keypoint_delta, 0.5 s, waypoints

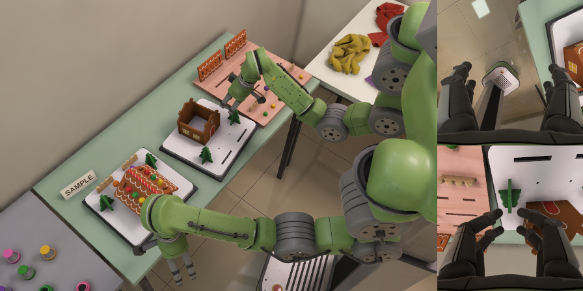R 47 1007 867, -29 94 17, -53 -1 -85, 24, tips 18 -20 146, 18 20 146, -18 19 146, -18 -20 146. L -112 964 315, 0 100 0, -43 0 90, 126, tips 18 74 147, 18 -74 147, -18 -74 147, -18 74 147. Base. Camera 1100, 0 83 56, 100 0 0

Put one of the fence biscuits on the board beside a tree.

R476467525503502491533510489t500499500i500500500m500500500r500500500 L500500500 B500499500
